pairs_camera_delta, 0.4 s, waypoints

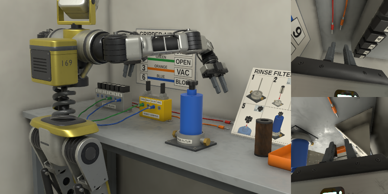R 327 -30 1809, 29 90 -33, 86 -10 50, 29. L -99 -122 2291, -23 88 43, -76 12 -64, 24. Base. Camera 475, 0 -98 -18

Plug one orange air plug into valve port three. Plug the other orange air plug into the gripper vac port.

R: position x=-1 y=+151 z=+30 | L: position x=+0 y=+152 z=+28 rotation rx=+0.0 ry=+0.1 rz=-0.4 | base forward=+0 left=+0 turn_left=+0.0
